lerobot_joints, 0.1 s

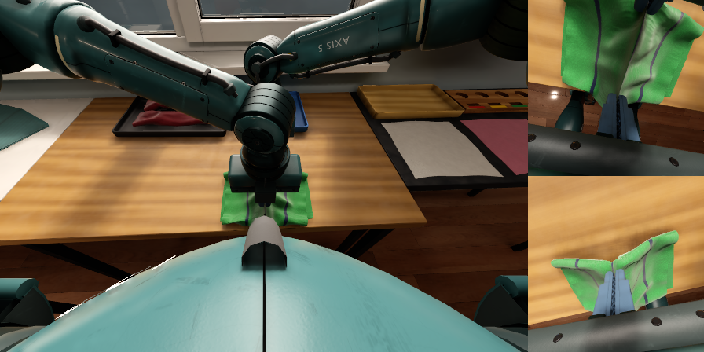R joints 113 9 -118 89 -59 71 67, 433 -6 90, -11 -1 -99, 0 -100 1, 2. L joints 110 13 -105 121 96 -74 105, 315 -1 89, 10 0 -100, 1 -100 0, 2. Torso joints 312. Base. Head 0 52. Camera 105 0 433, 62 0 -78, 0 -100 0
{"right_j1.pos": 113.1, "right_j2.pos": 9.2, "right_j3.pos": -118.0, "right_j4.pos": 88.9, "right_j5.pos": -59.0, "right_j6.pos": 71.2, "right_j7.pos": 67.0, "right_grip.pos": 2, "left_j1.pos": 109.5, "left_j2.pos": 13.5, "left_j3.pos": -104.6, "left_j4.pos": 120.7, "left_j5.pos": 96.3, "left_j6.pos": -73.6, "left_j7.pos": 105.0, "left_grip.pos": 2, "t1.pos": 311.8, "forward.pos": 0.0, "left.pos": 0.0, "turn_left.pos": 0.0, "pan.pos": 0.1, "tilt.pos": 51.6}

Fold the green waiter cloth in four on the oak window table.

{"right_j1.pos": 113.2, "right_j2.pos": 9.2, "right_j3.pos": -117.9, "right_j4.pos": 88.9, "right_j5.pos": -58.9, "right_j6.pos": 71.3, "right_j7.pos": 66.9, "right_grip.pos": 1, "left_j1.pos": 109.7, "left_j2.pos": 13.6, "left_j3.pos": -104.4, "left_j4.pos": 120.6, "left_j5.pos": 96.6, "left_j6.pos": -73.8, "left_j7.pos": 104.8, "left_grip.pos": 2, "t1.pos": 311.8, "forward.pos": 0.0, "left.pos": 0.0, "turn_left.pos": 0.0, "pan.pos": 0.1, "tilt.pos": 51.6}
